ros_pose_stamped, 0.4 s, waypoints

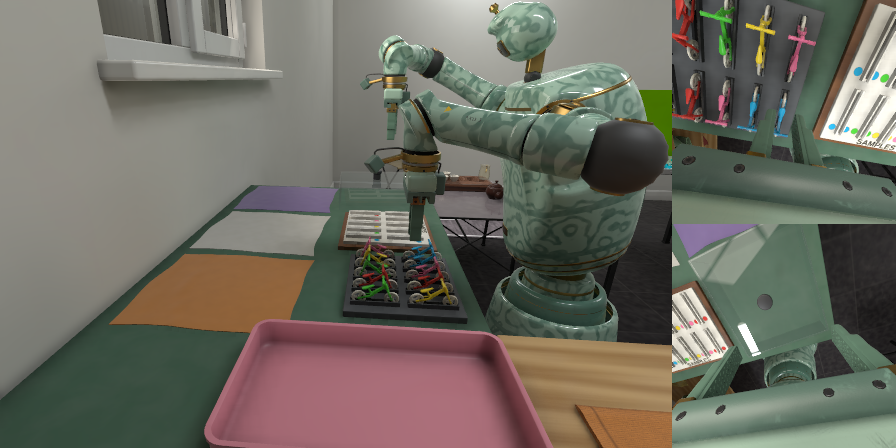R 494 -75 198, 0 0 -100, 0 -100 0, 110. L 420 384 75, 0 -1 -100, 9 -100 1, 21. Base. Camera 441 1092 346, 17 -92 -35, -98 -18 1
right_pose: {position: {x: 0.4938, y: -0.0747, z: 0.1983}, orientation: {x: 1.000, y: 0.000, z: -0.001, w: 0.000}}
right_gripper: {position: 0.1100}
left_pose: {position: {x: 0.4203, y: 0.3839, z: 0.0746}, orientation: {x: 0.999, y: 0.044, z: -0.002, w: 0.005}}
left_gripper: {position: 0.0211}
base: {forward: 0.0000, left: 0.0000, turn_left: 0.000}

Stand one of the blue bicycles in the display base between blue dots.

right_pose: {position: {x: 0.4937, y: -0.0747, z: 0.1983}, orientation: {x: 1.000, y: 0.000, z: 0.000, w: 0.000}}
left_pose: {position: {x: 0.4171, y: 0.3863, z: 0.0323}, orientation: {x: 0.999, y: 0.045, z: 0.002, w: 0.002}}
base: {forward: 0.0001, left: -0.0001, turn_left: 0.000}
